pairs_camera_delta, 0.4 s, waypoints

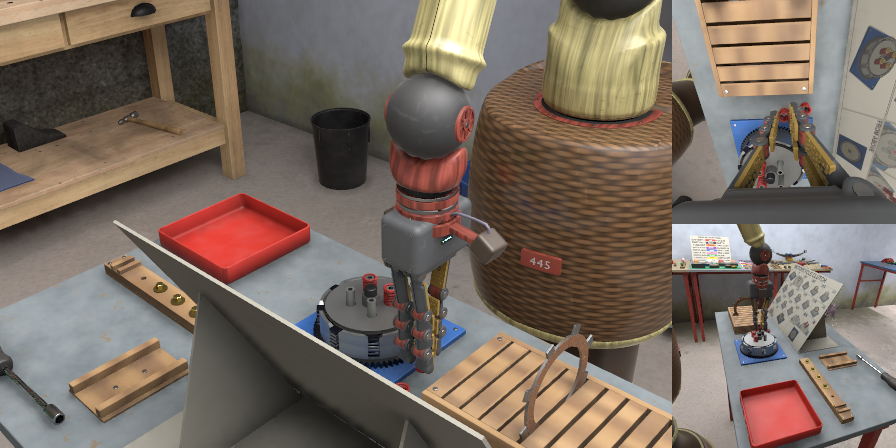R 100 137 898, 4 87 50, -70 38 -60, 17. Camera 620, -3 -87 -49

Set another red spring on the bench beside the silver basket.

position x=+2 y=+20 z=+12 rotation rx=-0.2 ry=-0.1 rz=+0.2 grip=-5
